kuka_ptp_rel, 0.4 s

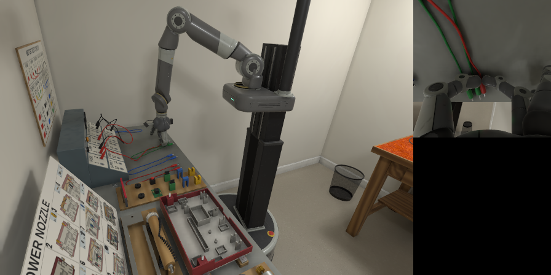R joints 9 57 -10 115 34 11 24, 485 -147 8, 1 -4 -100, 21 -98 4, 0, tips 0 -14 155, 30 124 158, 0 9 161, -30 122 160. Torso joints 920. Base. Camera 566 1036 609, -26 -87 -43, -96 26 6

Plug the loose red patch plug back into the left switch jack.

PTP_REL {A1 -0.04, A2 -0.77, A3 -0.49, A4 0.24, A5 -0.43, A6 0.72, A7 -0.22}
GRIP(0.0)
SET_thumb({thumb_x 0.0, thumb_y 1.4, thumb_z -0.1})
SET_index({index_x 0.0, index_y -10.2, index_z 8.4})
SET_middle({middle_x 0.0, middle_y -1.9, middle_z -0.8})
SET_ring({ring_x 0.0, ring_y -10.9, ring_z 8.5})
